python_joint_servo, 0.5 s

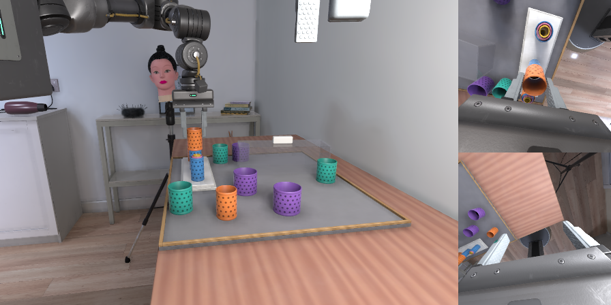R joints 124 11 -118 82 -75 36 158, 574 -136 1134, 0 0 -100, 0 -100 0, 110. L joints 110 66 -122 131 -74 -3 75, 368 408 932, 0 0 -100, -98 -22 0, 42. Torso joints 752. Camera 517 -375 1094, -6 96 -27, 100 6 -1
right.servo_j([2.164, 0.187, -2.053, 1.428, -1.307, 0.626, 2.751])
right.gripper.move(0.110)
left.servo_j([1.914, 1.149, -2.130, 2.287, -1.297, -0.054, 1.309])
left.gripper.move(0.042)
torso.move(0.752)

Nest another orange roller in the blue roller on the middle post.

right.servo_j([2.162, 0.189, -2.053, 1.431, -1.306, 0.623, 2.754])
left.servo_j([1.752, 1.120, -2.178, 2.205, -1.161, -0.193, 1.239])
left.gripper.move(0.039)
torso.move(0.753)
